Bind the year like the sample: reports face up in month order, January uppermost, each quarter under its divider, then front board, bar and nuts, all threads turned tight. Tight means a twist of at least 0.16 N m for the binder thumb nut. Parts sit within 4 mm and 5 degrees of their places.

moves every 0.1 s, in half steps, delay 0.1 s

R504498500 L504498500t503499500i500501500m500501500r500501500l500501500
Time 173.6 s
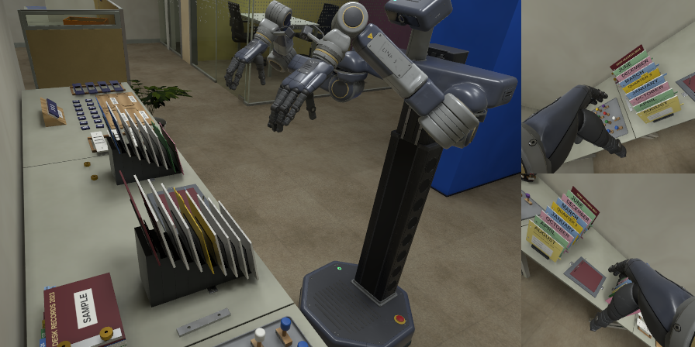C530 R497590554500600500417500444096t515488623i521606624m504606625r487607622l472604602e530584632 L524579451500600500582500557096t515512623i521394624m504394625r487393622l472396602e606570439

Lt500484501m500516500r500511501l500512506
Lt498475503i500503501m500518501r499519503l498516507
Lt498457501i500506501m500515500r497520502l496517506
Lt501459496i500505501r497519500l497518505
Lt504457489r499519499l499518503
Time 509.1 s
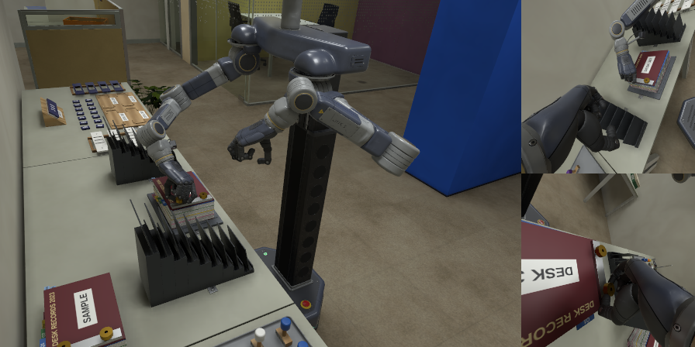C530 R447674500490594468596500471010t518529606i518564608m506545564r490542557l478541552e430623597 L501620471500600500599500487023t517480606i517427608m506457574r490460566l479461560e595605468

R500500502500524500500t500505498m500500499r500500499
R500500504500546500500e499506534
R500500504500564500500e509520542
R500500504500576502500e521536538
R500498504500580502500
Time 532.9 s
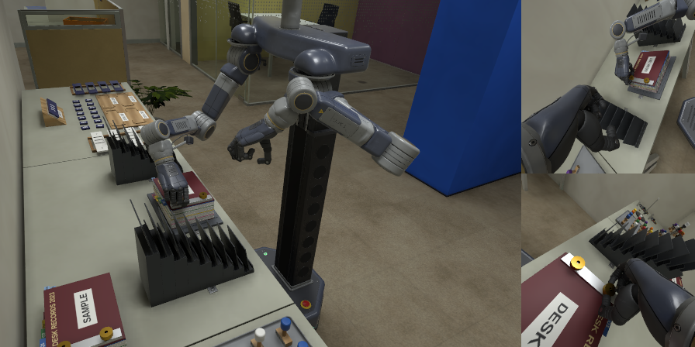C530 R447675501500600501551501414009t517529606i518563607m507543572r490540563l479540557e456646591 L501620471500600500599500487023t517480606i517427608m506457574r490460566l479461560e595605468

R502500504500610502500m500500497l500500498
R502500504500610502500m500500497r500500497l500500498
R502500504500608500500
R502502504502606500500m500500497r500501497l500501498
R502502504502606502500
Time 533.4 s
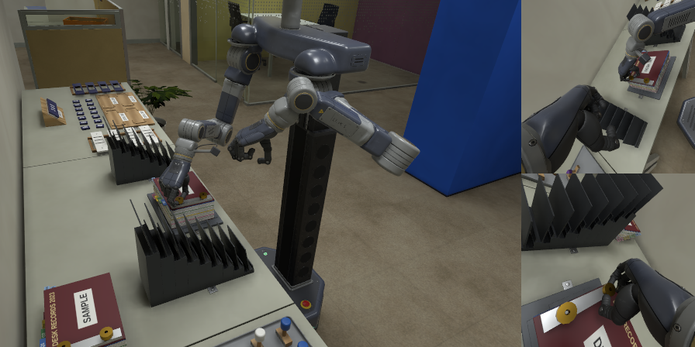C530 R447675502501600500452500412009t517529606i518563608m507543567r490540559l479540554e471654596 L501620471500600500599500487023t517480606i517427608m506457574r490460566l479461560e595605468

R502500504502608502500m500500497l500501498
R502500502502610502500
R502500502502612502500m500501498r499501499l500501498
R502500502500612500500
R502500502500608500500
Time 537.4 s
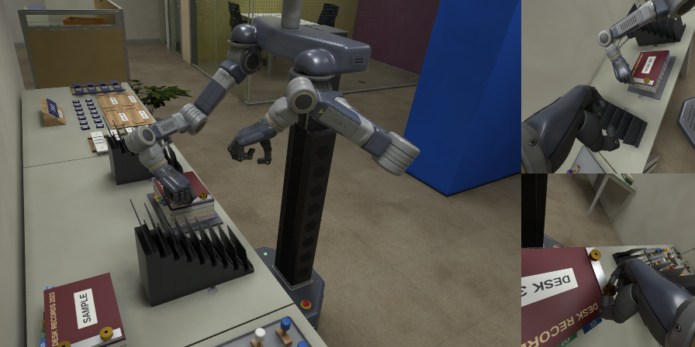C530 R447675501500600500593500463012t517527607i517565608m507544574r490540566l478539560e447634578 L501620471500600500599500487023t517480606i517427608m506457574r490460566l479461560e595605468

R500498502500542500500t500503500i500501500e509526534
R500500502500560500500t500501499i500497499l500500499
R500500504500582500500t501503498i501494498m500500498r500500497l501501498
R500500504500600500500t501505497i502491496m500500497l501500497
R500500504500608500500m500500497r500500497l501501497
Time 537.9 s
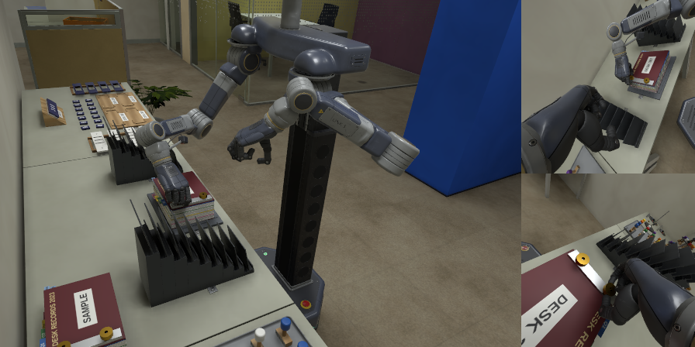C530 R447675501500600500564500423011t517528606i518564608m507544573r490540565l478539559e453643589 L501620471500600500599500487023t517480606i517427608m506457574r490460566l479461560e595605468

R500500504500610502500t501506498i501492497m500500497r500500497
R500500504500610502500m500500497r500500497l501500498
R500500504500610500500m500500497r500500497l500500498
R502500504500608500500m500500497r500500497l500500498
R502500504502606502500
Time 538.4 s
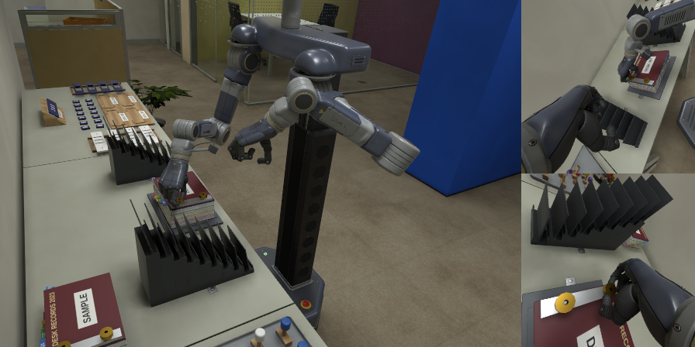C530 R447675502500600500476500403009t517529606i518563608m507544569r490540561l479540555e470653597 L501620471500600500599500487023t517480606i517427608m506457574r490460566l479461560e595605468

R500500504502606502500m500500497r500501497l500501498
R500500502500608502500
R500500502500610502500m500500497l500501498
R500500502500612500500
R500500502502612500500m500501498r499501499l500501499
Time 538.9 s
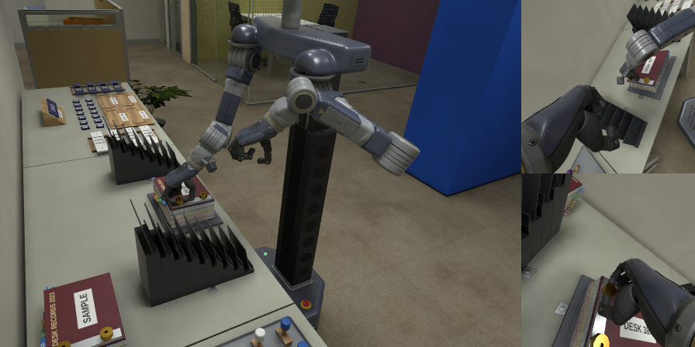C530 R447675502500600500402500479009t518529607i518563608m507544564r490541557l479541552e472650583 L501620471500600500599500487023t517480606i517427608m506457574r490460566l479461560e594605468

R500498502502606500500
R502498502502568500500
R500498504500526500500
hold
R500500504500500498500
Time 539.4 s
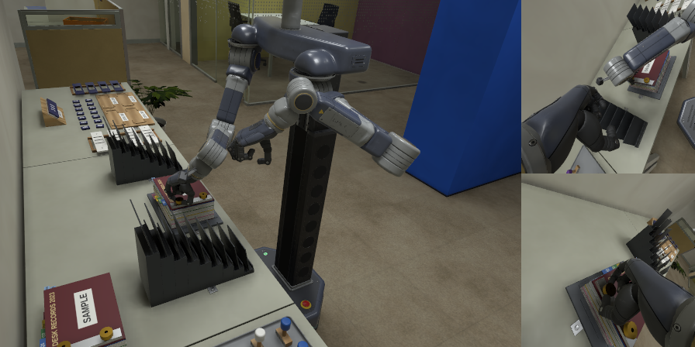C530 R447675502499600500413499549010t517529607i518563608m507545562r490542556l478542551e475641565 L501620471500600500599500487023t517480606i517427608m506457574r490460566l479461560e594605467

Ri501494497r500501500
R500500502500490498500t500502499i500497499
R498500502500476500500t500499500i500501500r500499500
R498500502500450500500t500498500i500502500r500499500e483522540
R498500504500424498500t499496501i500503500
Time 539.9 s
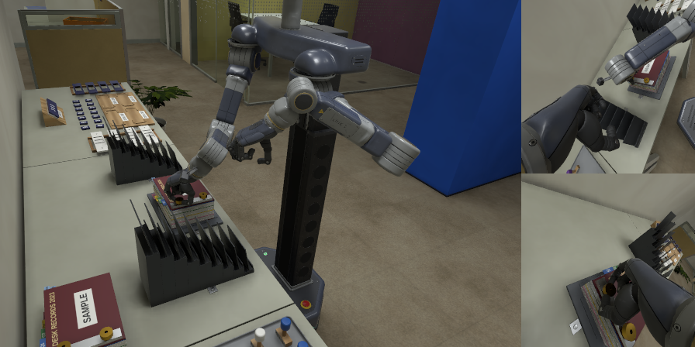C530 R447675502500600500409500542011t518529607i518564608m507545562r490542556l478542551e474642567 L501620471500600500599500487023t517480606i517427608m506457574r490460566l479461560e594605468

R500500504500406498500t499495501i500504500
R500500502500396500500t498494500i499506500m500499505r500499502l500500502
R502500502500390500500t499496499m500499506r500499506l500499503
R502498502498390500500t500499499m500500506r500499505l500499503
R500498500498392500500m499500506l501498506
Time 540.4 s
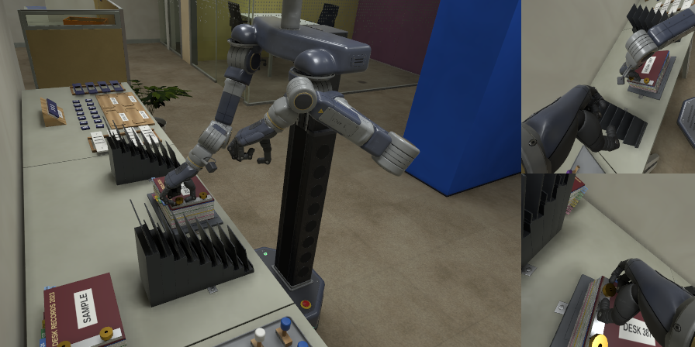C530 R447676502501600501410501456021t516521607i517570608m507544566r490540559l478541553e471652587 L501620471500600500599500487023t517480606i517427608m506457574r490460566l479461560e594605468

R500498500498394500500t500502499m499500505r500500502
R500500500498394500500m500499504r500500502
R500500500500392500500t500501500r500500502
R500498502500390498500m500500501r500500502l500500501
R500498502500390498500m500500501r500500502
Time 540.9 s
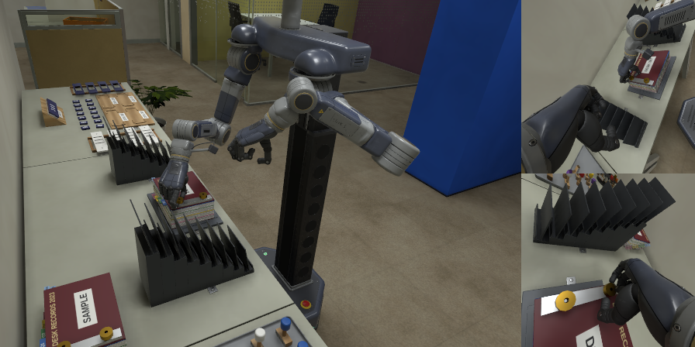C530 R447676502499600501490501401019t516523606i517571608m506543573r490540563l479539559e467653596 L501620471500600500599500487023t517480606i517427608m506457574r490460566l479461560e594605468

R500498502500390498500r500500502
R502498502500390498500
R502498502500390498500
R502498502500392498500
R502496502498428498500
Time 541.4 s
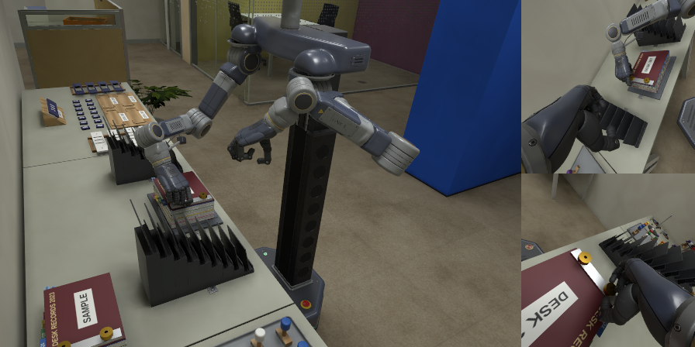C530 R447676501499600501581501441019t517523607i517571608m506543574r490540566l478539559e449639584 L501620471500600500599500487023t517480606i517427608m506457574r490460566l479461560e595605468

R502496502498472500500
hold
R502498504500500500500
Rt500502500i500497500
R500500500500504500500t501505500i501494500
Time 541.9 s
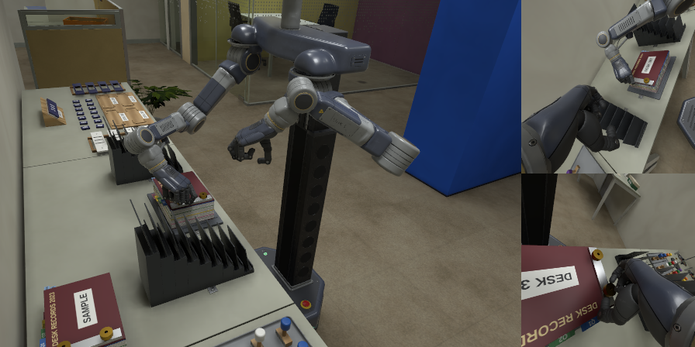C530 R447675501500600500595500470019t517523607i517571608m506543574r490540566l478539559e446632576 L501620471500600500599500487023t517480606i517427608m506457574r490460566l479461560e595605468

R500500500500508500500
R500498504500510500500i501494500
R500498504500512500500i500494500
R500498504500518500500t500501500i500499500
R500500504500526500500t499498500i500498499e502514524
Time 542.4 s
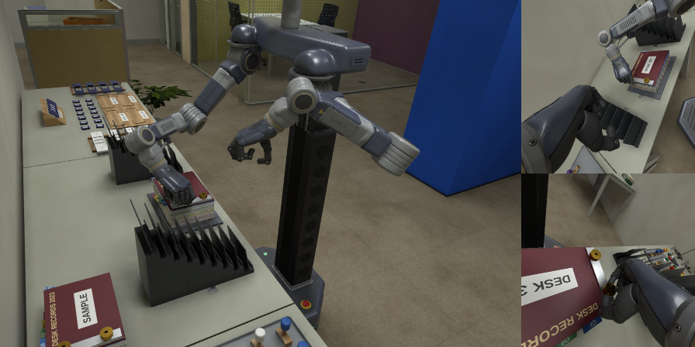C530 R447675501500600500593500463011t517528607i518564609m506543574r490540566l478539559e447634578 L501620471500600500599500487023t517480606i517427608m506457574r490460566l479461560e595605468

R500500502500540500500t500501498i501496497m500500499r500500499
R500500502500556502500t500504498i501493497m500500497r500500497l501500497
R500500504500578502500i501493497
R500498504500596500500m500500497r500500497
R500498504498606500500m500500497r500500497l501500498
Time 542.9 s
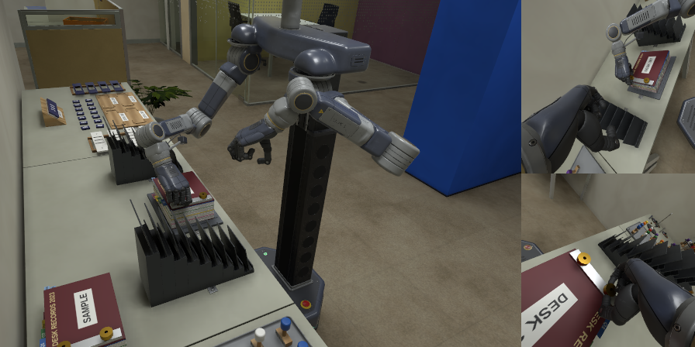C530 R447676501499600501566501425010t517528606i518563608m506543572r490540563l479539557e452642588 L501620471500600500599500487023t517480606i517427608m506457574r490460566l479461560e595605468

R500498504500610500500t501504498i501493497m500500497l501500498
R500500504500610500500m500500497r500500497l500500498
R502500504500610502500m500500497l500500498
R502498504500608502500m500500497r500501497l500500498
R502500504500606500500
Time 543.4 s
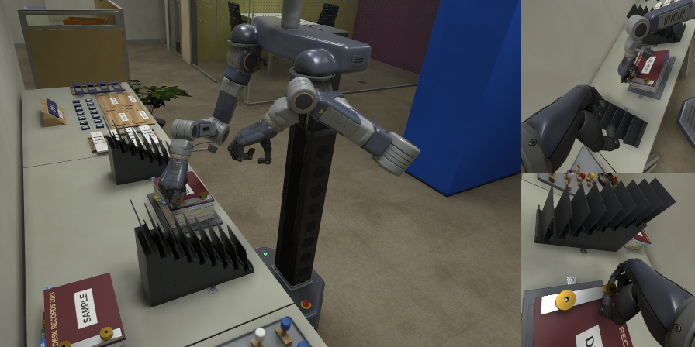C530 R447676502500600500470500404009t518529606i518564608m506544567r490540560l479540554e469653597 L501620471500600500599500487023t517480606i517427608m506457574r490460566l479461560e595605468

R502500504502606500500m500500497r500501498l500501498
R502500504502608502500
R502498502502610502500
R502498502500610500500m500501499r499501499l500501499
R502498502500610500500
